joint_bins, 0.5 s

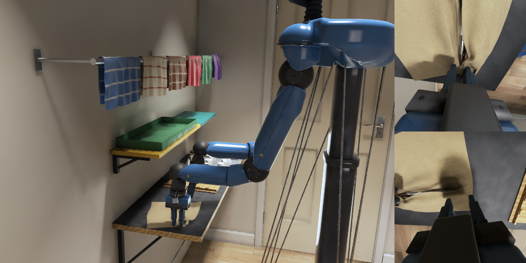R joints -24 10 86 -5 -85 10, 510 -48 827, 21 0 -98, 24 -97 5, 40. L joints -8 13 73 0 -86 -83, 507 154 775, 0 0 -100, -100 1 0, 21. Torso joints 738. Base. Camera 106 1441 1468, 24 -95 -22, -97 -25 2

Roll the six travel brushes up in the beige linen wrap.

128 128 128 128 128 128 109 128 128 127 128 128 128 92 128 128 128 128
